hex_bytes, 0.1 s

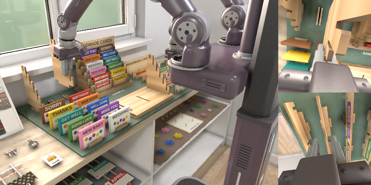R 195 436 1243, 3 100 3, -76 0 65, 30. L -306 347 965, -17 98 14, 65 0 76, 10. Base. Camera 1289, 0 42 91, 100 -1 0

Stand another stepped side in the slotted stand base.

800800800800800800ADB72C8C57C1800800800FFF800800800
